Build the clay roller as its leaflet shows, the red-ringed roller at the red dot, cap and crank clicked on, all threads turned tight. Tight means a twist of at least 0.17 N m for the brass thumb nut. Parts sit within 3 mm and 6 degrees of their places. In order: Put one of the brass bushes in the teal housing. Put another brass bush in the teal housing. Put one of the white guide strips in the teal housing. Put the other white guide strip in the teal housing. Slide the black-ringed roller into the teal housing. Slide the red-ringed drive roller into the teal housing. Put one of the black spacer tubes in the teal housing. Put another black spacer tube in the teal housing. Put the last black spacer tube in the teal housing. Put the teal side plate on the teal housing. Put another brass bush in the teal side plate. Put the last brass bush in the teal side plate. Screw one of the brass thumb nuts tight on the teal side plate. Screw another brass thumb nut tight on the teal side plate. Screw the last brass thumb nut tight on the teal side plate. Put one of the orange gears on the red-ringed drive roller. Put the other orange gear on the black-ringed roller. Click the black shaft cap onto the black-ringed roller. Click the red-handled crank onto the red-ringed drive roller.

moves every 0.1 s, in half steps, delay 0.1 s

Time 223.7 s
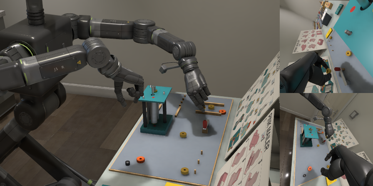C526 R485639526500600500585500552014t515526624i515567625m506543574r490540566l478539560e393599486 L547670570544589491514503599006t515468624i515439625m507456564r490459557l479460552e497625668

L400438520499472502500
L402438521499472502500
L404436522499472502500m500499499r500498499l500499500
L405436522499472502500
L403436524499470502500e496450494
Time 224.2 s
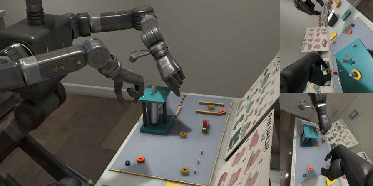C526 R485639526500600500585500552014t515526624i515567625m506543574r490540566l478539560e393598486 L524656575545589501491504600006t515468624i515439625m507455563r490458556l478459551e497614677

L410450522499472502500
L422470517501476503500
R499498502 L445492513502484501500
L470506508
L487508506500496500500
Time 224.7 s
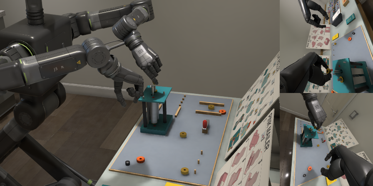C526 R485639526500600500585500552014t515526624i515567625m506543574r490540566l478539560e393598486 L505646579544590509472504596006t515468624i515439625m507455562r490457556l478458551e496606674

hold
hold
hold
L497498501
hold
hold
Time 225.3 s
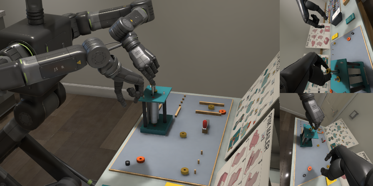C526 R485639526500600500585500552014t515526624i515567625m506543574r490540566l478539560e393598486 L503648579543590510470504595006t515468624i515439625m507455562r490457556l478458551e496606674

hold
L499502504499500502500
L499504504
L499506504499500504500
L499506504
L499506504
L499506504
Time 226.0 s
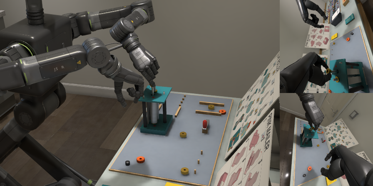C526 R485639526500600500585500552014t515526624i515567625m506543574r490540566l478539560e393598486 L503649579542590510470504595006t515468624i515439625m507455562r490457556l478458551e497607674

hold
hold
hold
hold
hold
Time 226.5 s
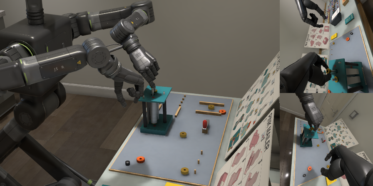C526 R485639526500600500585500552014t515526624i515567625m506543574r490540566l478539560e393598486 L503650579542590510470504595006t515468624i515439625m507455562r490457556l478458551e497608674

L499506504
L499516504498500499500
L499526504
L499528502
L499526502
L499524502
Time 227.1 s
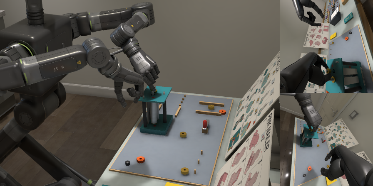C526 R485639526500600500585500552014t515526624i515567625m506543574r490540566l478539560e393598486 L503654580542590509470504595006t515468624i515439625m507455562r490457556l478458551e497611675

L497518501e501504498
L499510502
L499502502
hold
hold
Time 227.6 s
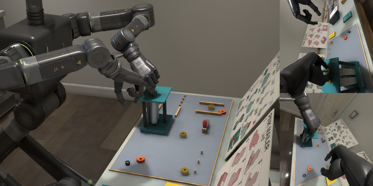C526 R485639526500600500585500552014t515526624i515567625m506543574r490540566l478539560e393598486 L503658579542590509470504595006t515468624i515439625m507455562r490457556l478458551e497612675

hold
Lt502492498i502509497
L499498504t501497499i501503499
Lt500501500i500499500
Lt500502500i499499500
Lt500502500i499498500
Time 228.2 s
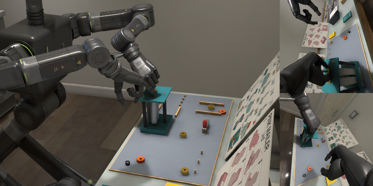C526 R485639526500600500585500552014t515526624i515567625m506543574r490540566l478539560e393598486 L503658580542590509470504595008t515469624i516437625m507455562r490457556l478458551e497612675

Lt500503500i500498500
Lt500504500i500497500
Lt500504500
Lt500505501
hold
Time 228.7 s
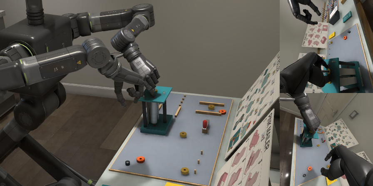C526 R485639526500600500585500552014t515526624i515567625m506543574r490540566l478539560e393598486 L503658579542590509470504595012t515471623i515434626m507455562r490457556l478458551e497612675

Lt499504501
L501500504
Lt499504501
hold
Lt499505501
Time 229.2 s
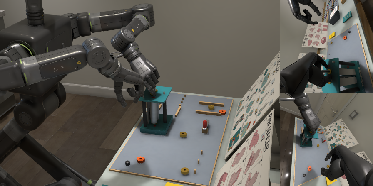C526 R485639526500600500585500552014t515526624i515567625m506543574r490540566l478539560e393598486 L503658579542590509470504595013t515472624i515434626m507455562r490457556l478458551e497612675

hold
Lt498505500
Lt498506500
hold
hold
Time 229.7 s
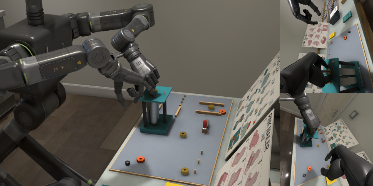C526 R485639526500600500585500552014t515526624i515567625m506543574r490540566l478539560e393598486 L503658579542590509470504595013t515473623i515434626m507455562r490457556l478458551e497612675

hold
Lt498505501
hold
hold
Lt498505501
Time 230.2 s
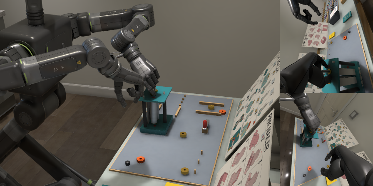C526 R485639526500600500585500552014t515526624i515567625m506543574r490540566l478539560e393598486 L503658579542590509470504595014t515474624i515434626m507455562r490457556l478458551e497612675

hold
L501490503
L501478504
L501460503t497503501
L499448502t499498500m500501503r500501502l500501501
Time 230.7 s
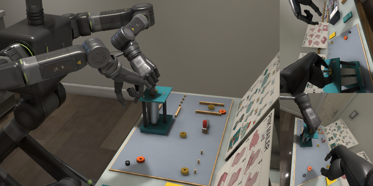C526 R485639526500600500585500552014t515526624i515567625m506543574r490540566l478539560e393598486 L503656580542590509470504595018t514478624i515434626m507455562r490457556l478458551e497612675

L497456501t501496500i500499500m500501506r500504504l501502505
Lr500501505l500501503
Lt502498500m500502505r500501503l501501505
Lt501499500m499502504r500499504l501501504
Lm499501504
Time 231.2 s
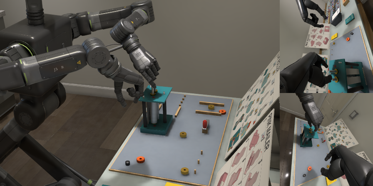C526 R485639526500600500585500552014t515526624i515567625m506543574r490540566l478539560e393598486 L503650580542590509470504595014t515474625i515432626m507457569r490459561l478460556e497608675

Lm499498503r500501502l500500501
Lt500506501i500493502m500498508l500499499
Lt500518502i500479502m499492529r500501501
Lt500530500i506469500m498468547r500500502l500500501
Lt500532497i506472497m499445543r500500502
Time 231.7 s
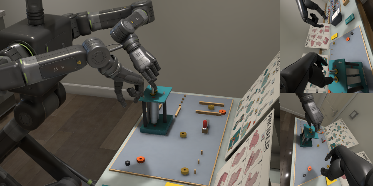C526 R485639526500600500585500552014t515526624i515567625m506543574r490540566l478539560e393598486 L503650580542590509470504595033t515485626i515418628m505455591r490460564l478460557e497608675

Li505482496m501447524r500500502
Li504492498m502466506
Lm502485500l501501501
hold
Lm500498500
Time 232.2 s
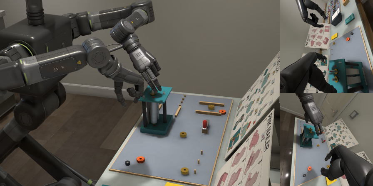C526 R485639526500600500585500552014t515526624i515567625m506543574r490540566l478539560e393598486 L503650580542590509470504595096t515512623i523395624m506395625r490460566l479461559e497608675

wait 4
L505492498499504504500t500490502i500507501m500505500
L515488493499508508500t500484502i500513501m500510500
L533484484497516514500t500484501i500514501m500512500
L546488476497522520500t500488500i500512500m500512500
L555498468496526524500t500490500i500512500m500512500
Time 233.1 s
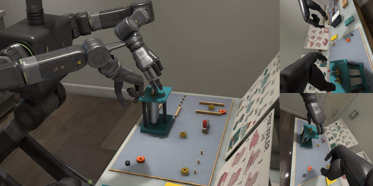C526 R485639526500600500585500552014t515526624i515567625m506543574r490540566l478539560e393598486 L506649578538592507474503597078t515498625i523406625m506403625r490460566l479461560e497608676

L559512465497528527500t500487500i500511500m500512500
L559530465497528527500t500487500i500511500m500512500
L559546465500528525500i500510500m500512500
L553566470501526522500t500498500i500505500m500505500
L545584473502522520500t500498500i500504500m500505500e496554444
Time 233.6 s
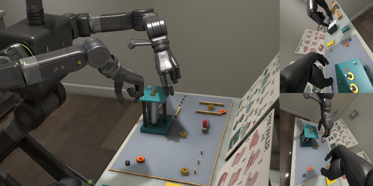C526 R485639526500600500585500552014t515526624i515567625m506543574r490540566l478539560e393598486 L519653569518598499495502600043t515481624i523424626m506421626r490460566l479461560e497616670

L539600480501518515500m500502500e493558447
L532604481502514513500t501493499i500504499m500504499r500500498l500499498e487560445
L529602485502514511500t500499500i500501500m500501500r500499500l500499500e482556441
L524596485501512509500i500499500m500501500r500500501
L518576489502510507500r500500501l500500501
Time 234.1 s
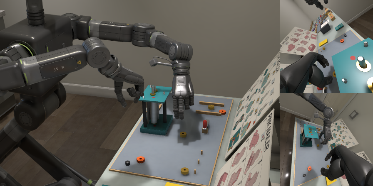C526 R485639526500600500585500552014t515526624i515567625m506543574r490540566l478539560e393598486 L528676564504600499510501599033t515477624i523429625m506427625r490460565l479461559e495629657

L511552493501506504500
L506524500t500501500
hold
hold
hold
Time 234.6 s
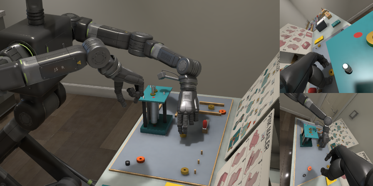C526 R485639526500600500585500552014t515526624i515567625m506543574r490540566l478539560e393598486 L531688562500600500515500599037t515479624i523427625m506427625r490460566l479461560e493635649

hold
hold
L497496501
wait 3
L499510502
L499524502
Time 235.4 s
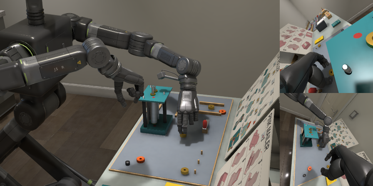C526 R485639526500600500585500552014t515526624i515567625m506543574r490540566l478539560e393598486 L531688562500600500515500599037t515479624i523427625m506427625r490460566l479461560e493635649

L497534501
L497532501t500497500i500503500m500503500
L499520502t500495500i500505500m500505500
L499510504t500495500m500505500
L499502504t500495500i500505500m500505500
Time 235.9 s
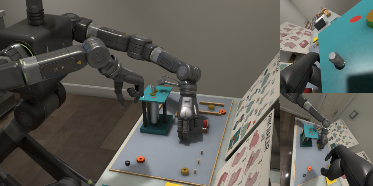C526 R485639526500600500585500552014t515526624i515567625m506543574r490540566l478539560e393598486 L531694562500600500515500599032t515477624i523429625m506429625r490460566l479461560e491639647

Lt500496500i500505500m500505500
Lt500496500i500505500m500505500
Lt500495500i500505500m500505500
Lt500500499i500501500m500505500
Lm500505500
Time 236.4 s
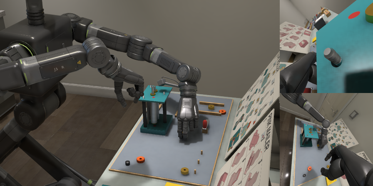C526 R485639526500600500585500552014t515526624i515567625m506543574r490540566l478539560e393598486 L531695562500600500515500599020t515472625i524436626m506437625r490460566l479461560e491639647

Lt501494499i500503499m500501499
Lt501488498i500505499m500502498r500500497l500500498
Lt501490499i500504499m500500499
Lt500491498i499505499m500503499r500500497l501500497
Lm500504498r500500497
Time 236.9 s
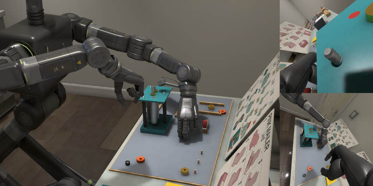C526 R485639526500600500585500552014t515526624i515567625m506543574r490540566l478539560e393598486 L531695562500600500515500599018t515470624i524436626m506438625r490460564l478460558e491639647

Lr500500497l501499498
Li499506498r500500497l500500498
Lt501491497r500500497l500500498
Ll500500498
Lr500499497l500499498
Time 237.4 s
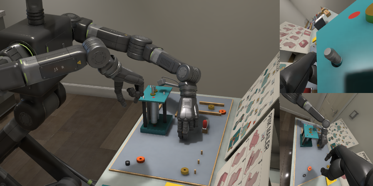C526 R485639526500600500585500552014t515526624i515567625m506543574r490540566l478539560e393598486 L531695562500600500515500599018t515471624i524437625m506438625r490460560l479460555e491639647

R499498504t500496500i499504500 Lt501490498l500499498
R501504509504504501500t500491500i499509500 L499490502l500499498
R504514514507508505500t500486500i500514500 L497478503r499499499
R510530525514516507500t500483500i500517500 L492450504500494500500t502489497m500504499l500499499
R516542533522522510500t500482500i500518500 L487426508500488500500i499506498r499499499
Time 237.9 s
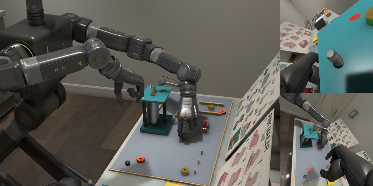C526 R486640526499600501586500551022t515521624i515573625m506543574r490540566l478539560e394599486 L531694562500600500515500599018t515470624i524437625m506438625r490459557l478459552e492638648

R518552540526528511500t500481500i500518500e523508502 L480402510500482500500r500499499e522446546
R517556544528530512500t500482499i500517499e523510502 L472388514500476500500i499507498r500498499
R517558544528530510500t500486499i500512498e519514500 L466382514500472500500t501489497m500505498
R517558542531530509500e521518501 L466388514499472502500
R517560542532530507500e519522500 L463400515499470502500
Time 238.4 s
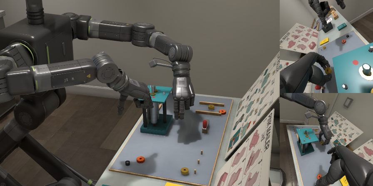C526 R490652536492597523595500531067t515491624i515603624m506543574r490540566l478539560e398601487 L526672564501600500499500600017t515470624i524436625m506438625r490457556l478458551e496626659

R517558542530530504500e517522500 L463412515499466502500
R517558544531530502500e519520500 L458430517500462500500
R515558543531532502500 L454448518500460500500
R517560544532532500500 L451466519500460500500
R515560543530532498500 L453476520499458502500
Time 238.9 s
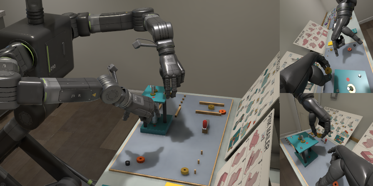C526 R494666547497588548600500507071t515488623i515605624m506543574r490540566l478539560e403605487 L517653567501600500472501596017t515470624i524436625m507438625r490457556l478458551e497612667

R515558541530530498500e523540502 L456480518501460503500
R513556543528528497500e513578498 L456482517501460503500
R513556543529528495500e498618495 L456488517502462501500
R512550540528528493500 L454490516500460500500
R508544530523524493500 L453500520500460500500
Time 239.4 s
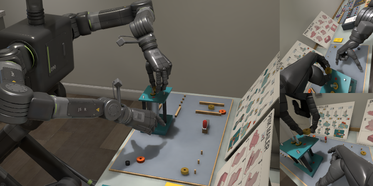C526 R498680557511574567599500483071t515488623i515605624m506543574r490540566l478539560e407619487 L506649570500600500443500582017t515470624i524436625m507438625r490457556l478458551e496605670

R507528522517518495500 L454504518500458500500
R504514512510510497500 L458512517500464500500
L466520514500470500500
L478522509500480500500
L487520506
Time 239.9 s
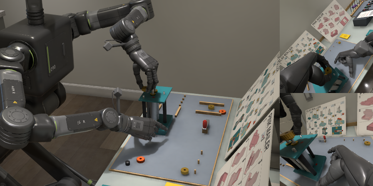C526 R500687562522564574596500471071t515488623i515605624m506543574r490540566l478539560e405636489 L496651574500600500421500561017t515470624i524436625m507438625r490457556l478458551e496602667

L494512504
hold
hold
L499498502
R499498502
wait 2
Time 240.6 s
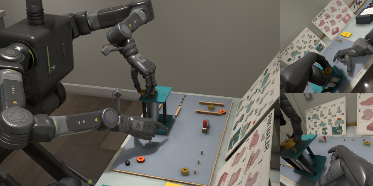C526 R500687562522564574596500471071t515488623i515605624m506543574r490540566l478539560e405636489 L495654574500600500419500558017t515470624i524436625m507438625r490457556l478458551e496604665

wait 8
R499500504
R502506511498502499500
R505516521
R507522528
R508522530500502500500
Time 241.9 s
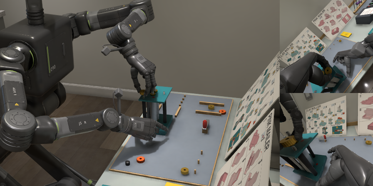C526 R501689564523565573596500470071t515488623i515605624m506543574r490540566l478539560e405639489 L495654574500600500419500558017t515470624i524436625m507438625r490457556l478458551e496604665

R507520528
R506516525
R504514518
R503512516
R502506511
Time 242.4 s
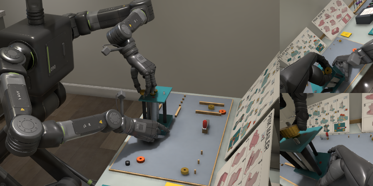C526 R502694569523564573595500470071t515488623i515605624m506543574r490540566l478539560e408646493 L495654574500600500419500558017t515470624i524436625m507438625r490457556l478458551e496604665

hold
hold
Rt500509503i500491503
Rt500517504i500482504m500500498r500501498l500500498
Rt501525504i501474504m500500497r500500497
Rt501528504i501473504m500500497l501500497
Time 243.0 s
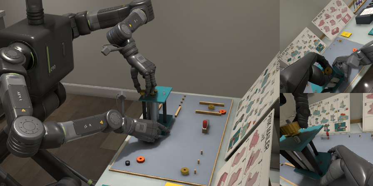C526 R503694570523564573595500469071t515488623i515605624m506543574r490540566l478539559e409647493 L495654574500600500419500558017t515470624i524436625m507438625r490457556l478458551e496604665

Rm500500497r500500497
Rm500500497r500500497l501501498
Rm500500497r500500497l501501498
hold
Rm500500497r500500497l500500498
hold
Rm500500497r500501497l500500498
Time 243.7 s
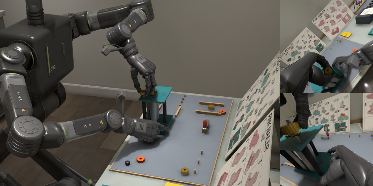C526 R502694570523564573595500470067t515491624i516601625m506543567r491540560l479540554e409647493 L495654574500600500419500558017t515470624i524436625m507438625r490457556l478458551e496604665

hold
Rm500501498r499501498l500501498
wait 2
Ri500475503m500501499r500502499l500501499 L499500504497498501500
L501502504497498503500
L501506504
L499506504497500501500
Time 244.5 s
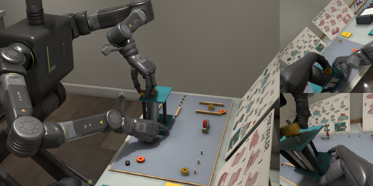C526 R502694570523564573595500470067t515491624i516601625m506545563r490542556l478542551e409647493 L495655574500600499418500557017t515470624i524436625m507438625r490457556l478458551e496604666

L499506504
L499504502e500500500
L499502502e500498500
Le499494497
hold
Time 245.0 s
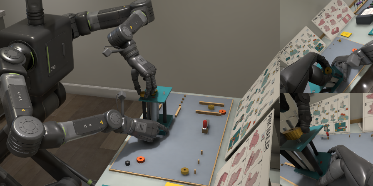C526 R502694570523564573595500470067t515491624i515601625m506545563r490543556l478542551e409647493 L495656574499600498418500557017t515470624i524437625m507438625r490457556l478458551e496605666

hold
hold
L499500504
L499502504
L499504504
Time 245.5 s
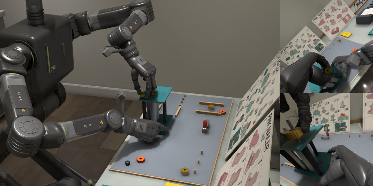C526 R502694570523564573595500470067t515491624i515601625m506545563r490543556l478542551e409647493 L495656574499600498418500557017t515470624i524437625m507438625r490457556l478458551e496605666

L499502502
hold
hold
hold
L497498501501500498500
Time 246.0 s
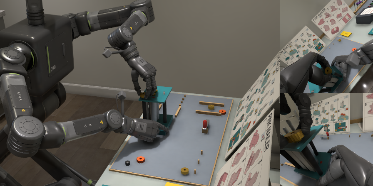C526 R503694570523564573595500470067t515491624i515601625m506545563r490543556l478542551e409647493 L495657574499600498418500557017t515470624i524437625m507438625r490457556l478458551e496605666

L497500501503500497500
L497500501503520497500
L499502502503552499500
L499502502502582501500t503489497i499507498
L499502502499594502500
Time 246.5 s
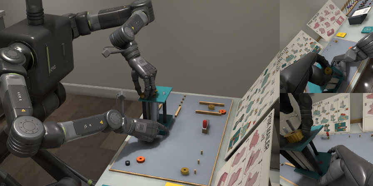C526 R502694570523564573595500470067t515491624i515601625m506545563r490543556l478542551e409647493 L495657574500600500426500568017t515470624i524437625m507438625r490457556l478458551e496606668

L499500502499596502500
L499500502500596500500
L499500502500598500500
L500500500500598500500t500488497
L500500500499596502500
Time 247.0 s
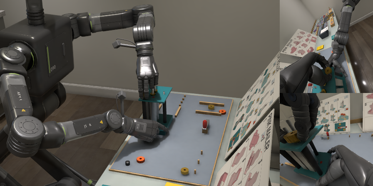C526 R502694570523564573595500470067t516491624i515601625m506545563r490543556l478542551e409647493 L496658574500600501502499600017t517470624i524437625m507439625r490457556l478458551e497613676

L500502500500596500500
L499500502497578501500
L499500502498546499500
hold
hold
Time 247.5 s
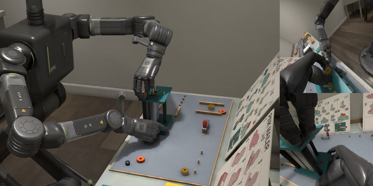C526 R503694570523564573595500470067t516491624i516601625m506545563r490543556l478542551e409647493 L496658574500600499556501583017t517470624i524437625m507439625r490457556l478458551e497621667

Lt499489497m500503499
Lt499491498i499506499m500502500
L499502504500494500500t500497500i500502500m500501500
L499504504500484500500t500501500i500499500m500500499
L499504504500452500500t500501500m500499500
